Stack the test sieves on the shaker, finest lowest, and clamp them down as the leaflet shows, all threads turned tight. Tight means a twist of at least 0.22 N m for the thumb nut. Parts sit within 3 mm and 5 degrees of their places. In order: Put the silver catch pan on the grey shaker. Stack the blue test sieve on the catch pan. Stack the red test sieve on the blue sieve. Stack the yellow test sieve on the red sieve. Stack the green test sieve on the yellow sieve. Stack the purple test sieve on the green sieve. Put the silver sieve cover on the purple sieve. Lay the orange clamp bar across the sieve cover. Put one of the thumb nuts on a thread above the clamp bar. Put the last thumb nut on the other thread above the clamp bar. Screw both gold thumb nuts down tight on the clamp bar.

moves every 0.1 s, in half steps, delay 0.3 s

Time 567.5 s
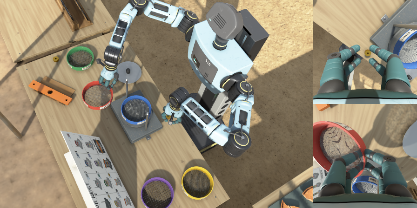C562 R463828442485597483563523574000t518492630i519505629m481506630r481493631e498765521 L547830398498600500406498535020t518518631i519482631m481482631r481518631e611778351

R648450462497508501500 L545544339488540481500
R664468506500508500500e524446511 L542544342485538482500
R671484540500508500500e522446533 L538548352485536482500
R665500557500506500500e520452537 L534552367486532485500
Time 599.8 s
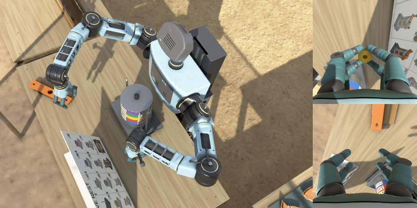C562 R416817419500600500544500590061t518461631i519538631m481538631r481462631e445765490 L500835356500600500407500462005t519511629i519489630m481490629r481512630e569769322

R399550596 Li502518491m502515493r502482491
R399566596 Li502518491m502515493r502482491
R404586590 Li502518491m502515493r502482491
R411600583 Li502518491m502515493r502482491
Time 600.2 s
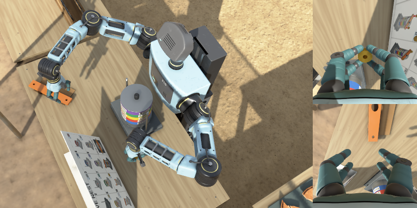C562 R403821431500600500544500590061t518461631i519538631m481538631r481462631e444769496 L500835356500600500407500462005t519511629i519489630m481490629r481512630e569769322

R423610574 Li502518491m502515493r502482491
R437612561 Li502518491m502515493r502482491
R456598544 Li502518491m502515493r502482491
R476576526 Li502518491m502515493r502482491
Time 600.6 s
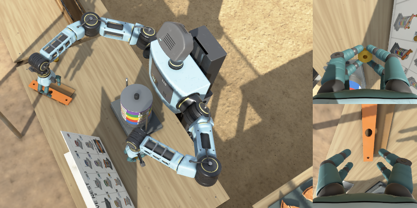C562 R388836444501600500544500590061t518461631i519538631m481538631r481462631e442777498 L500835356500600500407500462005t519511629i519489630m481490629r481512630e569769322

R491548511 Li502518491m502515493r502482491
Li502518491m502515493r502482491
Li502518491m502515493r502482492
Li502518491m502515493r502482492
